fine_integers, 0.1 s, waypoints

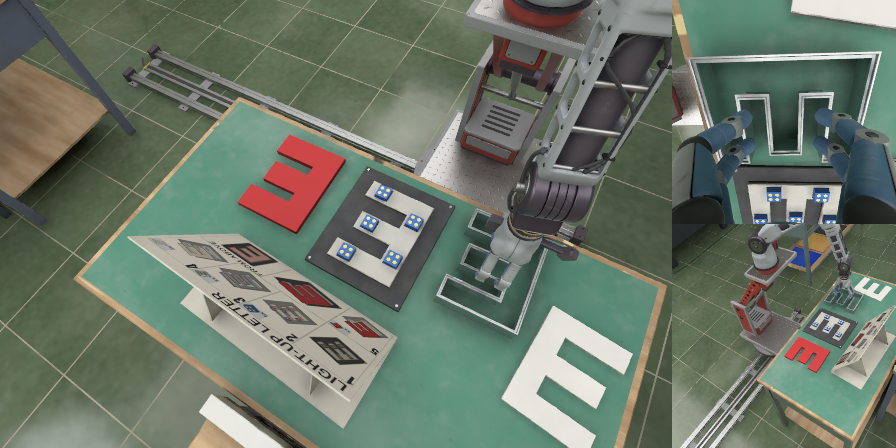R 620 147 71, 0 0 -100, 100 3 -1, 70, tips 18 -43 147, 18 43 146, -18 43 147, -18 -43 147. Base. Camera 995 70 801, -35 -29 -89, -52 85 -7
62000,14737,7132,-21835,-22565,86,6977,1842,-4288,14654,1842,4289,14648,-1842,4328,14688,-1842,-4275,14664,0,0,0

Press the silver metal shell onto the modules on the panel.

62016,14693,7115,-21869,-22520,17,7014,1842,-4304,14655,1842,4285,14648,-1842,4334,14682,-1842,-4306,14665,0,0,0
